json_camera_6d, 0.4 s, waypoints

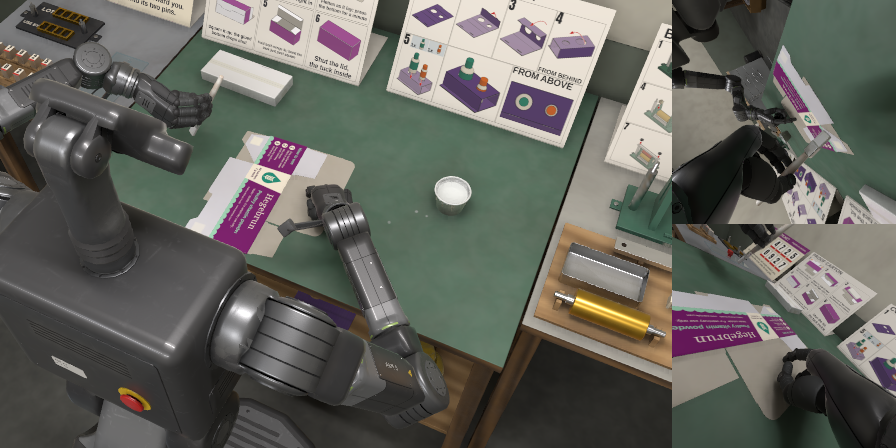R -33 -7 1468, -11 42 90, -15 -90 41, 0, tips 32 78 95, 29 110 121, 5 40 64, -10 38 59, -22 37 54. L -267 -238 1448, 79 -20 58, -42 -86 29, 8, tips 16 -35 124, 20 -59 125, 4 -56 125, -13 -51 121, -28 -54 109. Base. Camera 1976, 1 -59 -81
{"right": {"position": [-0.033, -0.007, 1.468], "rotation": [-0.984, 0.089, -0.157, -0.146, -0.902, 0.405], "gripper": 0.000, "thumb": [0.032, 0.078, 0.095], "index": [0.029, 0.110, 0.121], "middle": [0.005, 0.040, 0.064], "ring": [-0.010, 0.038, 0.059], "little": [-0.022, 0.037, 0.054]}, "left": {"position": [-0.267, -0.238, 1.448], "rotation": [-0.440, 0.473, 0.764, -0.423, -0.859, 0.288], "gripper": 0.008, "thumb": [0.016, -0.035, 0.124], "index": [0.020, -0.059, 0.125], "middle": [0.004, -0.056, 0.125], "ring": [-0.013, -0.051, 0.121], "little": [-0.028, -0.054, 0.109]}, "base": [0.000, 0.000, 0.000]}

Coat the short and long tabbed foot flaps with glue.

{"right": {"position": [-0.033, -0.005, 1.470], "rotation": [-0.983, 0.089, -0.158, -0.148, -0.897, 0.416], "gripper": 0.000, "thumb": [0.033, 0.078, 0.095], "index": [0.029, 0.106, 0.123], "middle": [0.005, 0.040, 0.064], "ring": [-0.010, 0.038, 0.059], "little": [-0.022, 0.037, 0.054]}, "left": {"position": [-0.305, -0.233, 1.442], "rotation": [-0.451, 0.638, 0.624, -0.351, -0.770, 0.533], "gripper": 0.000, "thumb": [0.015, -0.047, 0.120], "index": [0.021, -0.051, 0.123], "middle": [0.005, -0.051, 0.122], "ring": [-0.013, -0.051, 0.120], "little": [-0.028, -0.055, 0.109]}, "base": [0.000, 0.000, 0.000]}
